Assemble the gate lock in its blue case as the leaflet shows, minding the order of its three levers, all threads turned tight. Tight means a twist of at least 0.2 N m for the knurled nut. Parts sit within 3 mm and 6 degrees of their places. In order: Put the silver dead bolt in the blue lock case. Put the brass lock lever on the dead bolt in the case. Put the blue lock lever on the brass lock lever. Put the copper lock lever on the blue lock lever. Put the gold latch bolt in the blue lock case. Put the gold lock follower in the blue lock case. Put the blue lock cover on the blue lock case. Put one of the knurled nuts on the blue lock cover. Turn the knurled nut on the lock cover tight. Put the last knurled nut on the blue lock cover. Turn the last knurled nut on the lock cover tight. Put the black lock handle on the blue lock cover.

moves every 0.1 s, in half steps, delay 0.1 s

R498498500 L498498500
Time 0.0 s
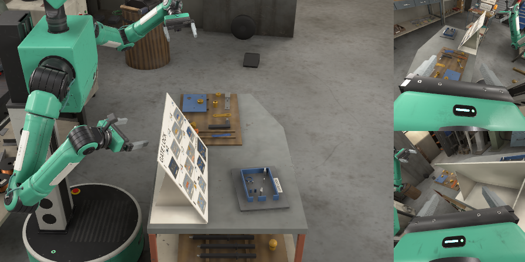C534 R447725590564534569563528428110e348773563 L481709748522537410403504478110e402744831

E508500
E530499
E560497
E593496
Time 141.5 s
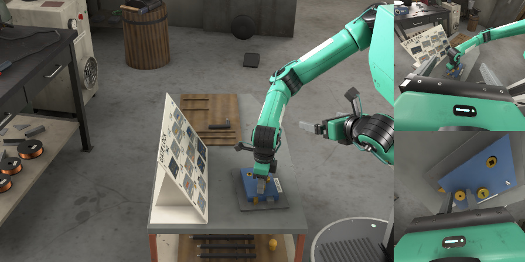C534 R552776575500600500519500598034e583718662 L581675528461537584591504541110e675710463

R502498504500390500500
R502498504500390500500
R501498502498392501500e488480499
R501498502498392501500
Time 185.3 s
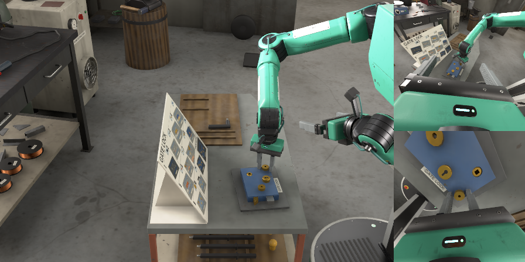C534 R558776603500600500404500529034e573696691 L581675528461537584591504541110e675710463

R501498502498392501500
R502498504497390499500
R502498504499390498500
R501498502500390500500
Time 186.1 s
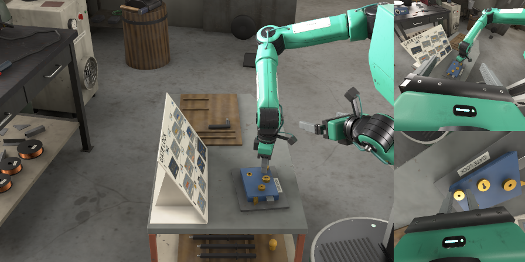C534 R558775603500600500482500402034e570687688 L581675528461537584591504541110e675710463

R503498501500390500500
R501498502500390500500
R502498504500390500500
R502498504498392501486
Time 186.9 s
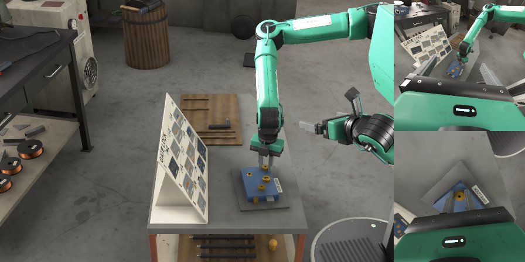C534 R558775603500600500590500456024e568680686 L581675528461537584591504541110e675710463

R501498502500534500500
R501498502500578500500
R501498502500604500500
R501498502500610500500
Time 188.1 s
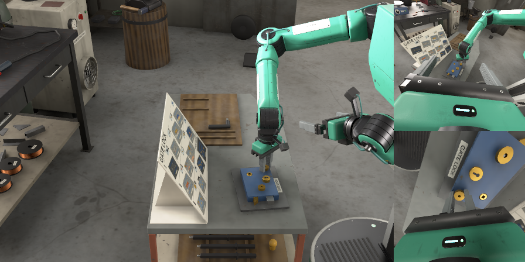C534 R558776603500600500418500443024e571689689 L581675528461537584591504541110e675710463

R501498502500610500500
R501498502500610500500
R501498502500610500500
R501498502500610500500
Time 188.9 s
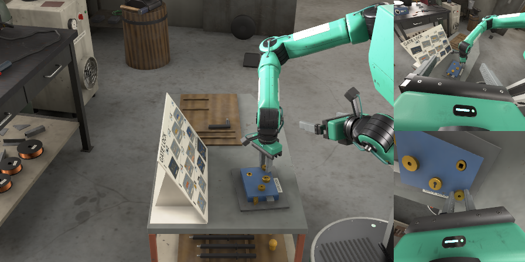C534 R558776603500600500453500589024e574700691 L581675528461537584591504541110e675710463

R501498502500610500500
R503498501500610500500
R503496501500610500500
R503496501502610499500
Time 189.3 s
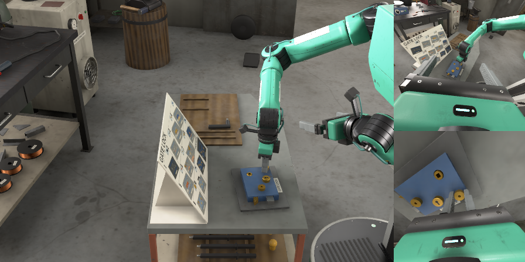C534 R558776603500600500536500593024e578706692 L581675528461537584591504541110e675710463

R502496499502610499500e513524494
R502496499500608500500
R500496500500576500500
R500496500500532500500
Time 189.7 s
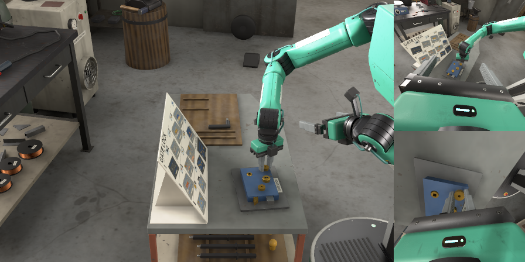C534 R558776603500600500592500539024e581712692 L581675528461537584591504541110e675710463

hold
hold
R501498502500500500500
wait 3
R501498502500498500510
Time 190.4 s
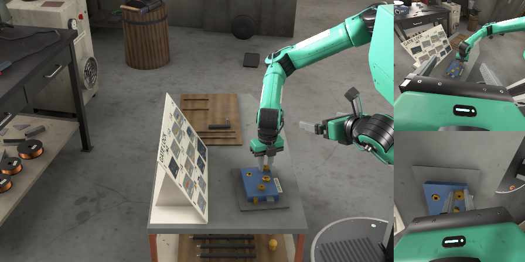C534 R558776603500600501595500531024e582714692 L581675528461537584591504541110e675710463

hold
hold
hold
R504500503500492500500
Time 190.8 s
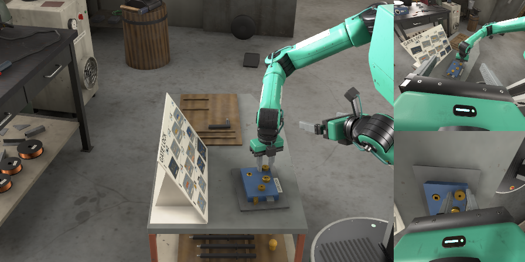C534 R558776603500600501595500532034e582713692 L581675528461537584591504541110e675710463

R503498501498450501500
R503496501497408499500
R503496501500390500500
R501498502498388501500
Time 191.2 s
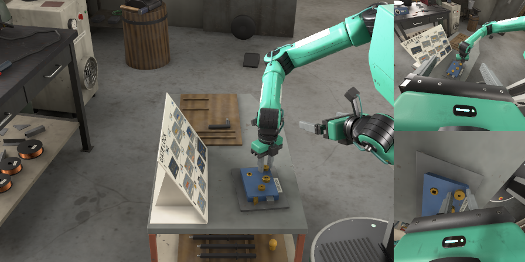C534 R558776603500600500577500564034e580711692 L581675528461537584591504541110e675710463

R501498502498388501500
R502498504500386500500
R503498501500386500500
R503498501498388501500
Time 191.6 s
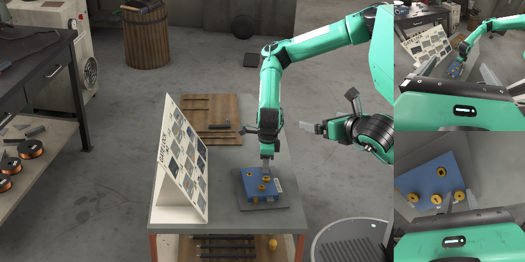C534 R558776603500600500501500600034e577704692 L581675528461537584591504541110e675710463

R502498504498388501500
R500498504498388501500e486468494
R501498502500388500500
R501498502500386500500
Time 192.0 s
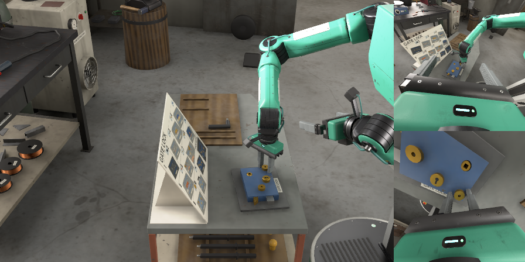C534 R558776603500600500424500565034e574698691 L581675528461537584591504541110e675710463

R503498501500386500500
R502498504500388500500
R501498502497388499500
R502500504497386499500
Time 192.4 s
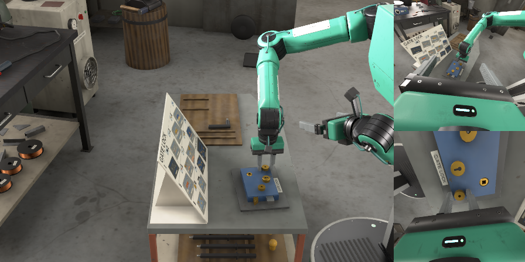C534 R558776603500600500401500484034e572692690 L581675528461537584591504541110e675710463

R501498502498386501500
R503498501500388500500
R501498502500388500500
R501498502500388500500
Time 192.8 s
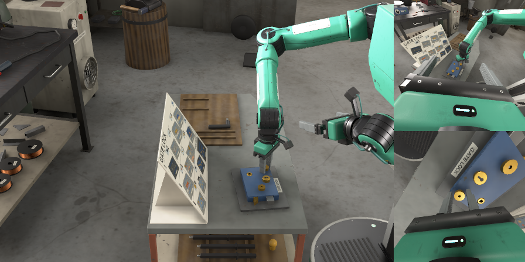C534 R558776603500600500448500414034e570688689 L581675528461537584591504541110e675710463

R504498503500388500500e493476490
R501498502498394501480
R502498504500434500500
hold
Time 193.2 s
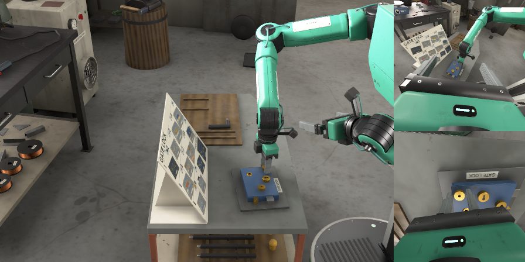C534 R558776602500600500530500405025e569683687 L581675528461537584591504541110e675710463

R502498504500498500500
R502498504500508500500
R502498504500544500500
R502498504500582500500
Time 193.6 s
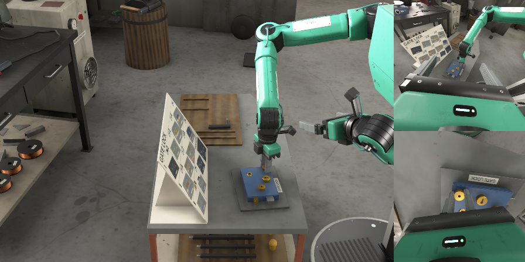C534 R558776602500600500538500408023e569683687 L581675528461537584591504541110e675710463

R502498504500598500500
R501498502500602500500
R501498502502602499500
R501498502502602499500
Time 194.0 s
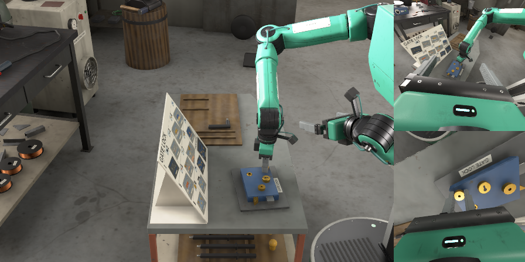C534 R558776603500600500469500405023e570687688 L581675528461537584591504541110e675710463

R501498502500602500500
R502498504500602500500
R502498504500602500500e505514502
R501498502502602499500
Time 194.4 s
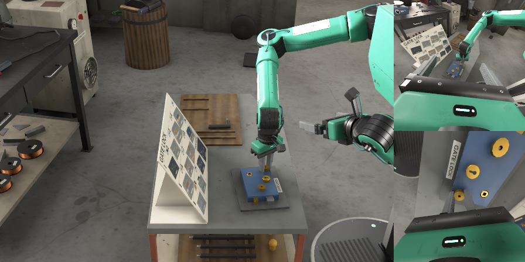C534 R558776603500600500411500455023e571691690 L581675528461537584591504541110e675710463

R501498502502602499500
R503496501500602500500
R503496501500602500500
R503496501500602500500
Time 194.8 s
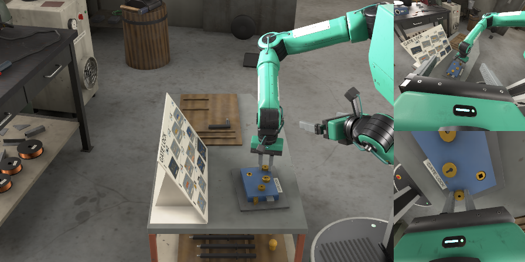C534 R558776603500600500405500531023e573695691 L581675528461537584591504541110e675710463

R503496501500602500500
R503496501500596500500
R503496501500578500500
R503496501500558500500
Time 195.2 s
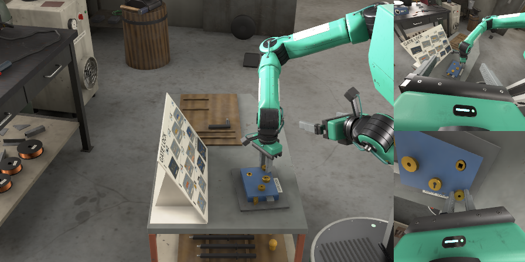C534 R558776603500600500453500588023e575701692 L581675528461537584591504541110e675710463

R503496501500550500500e501506497
R503496501500548500500
R503496501499546498500
R503496501499544498500
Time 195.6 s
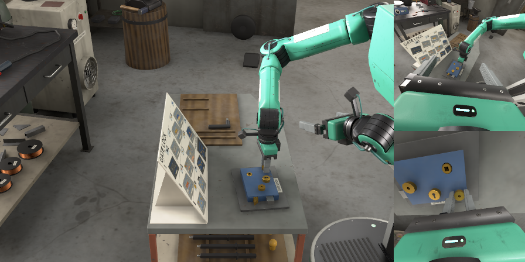C534 R558776603499600500493500600023e576703692 L581675528461537584591504541110e675710463

R503496501500528500500
hold
hold
R503496501500520500500
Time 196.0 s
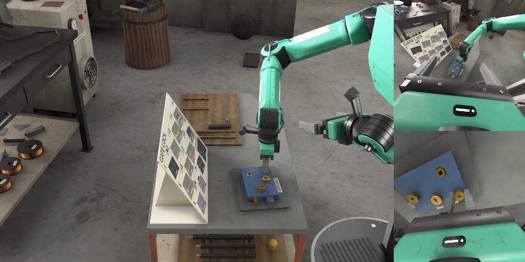C534 R558776603500600500513500599023e577705692 L581675528461537584591504541110e675710463

R503496501500534500500
R503496501499526498500
hold
hold
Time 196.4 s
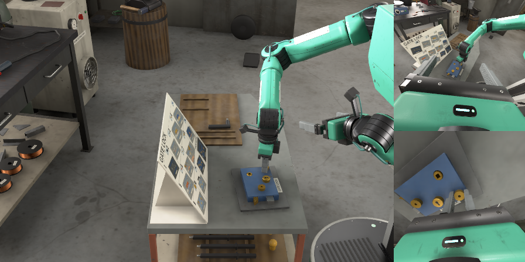C534 R558776603500600500529500596023e577706692 L581675528461537584591504541110e675710463

R503496501500502500511
hold
hold
hold
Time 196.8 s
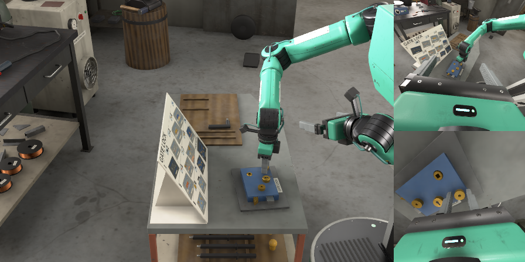C534 R558776602500600500529500596034e577706692 L581675528461537584591504541110e675710463

R500496504
R500478504
R498458510500502500540
R485450537504512500540
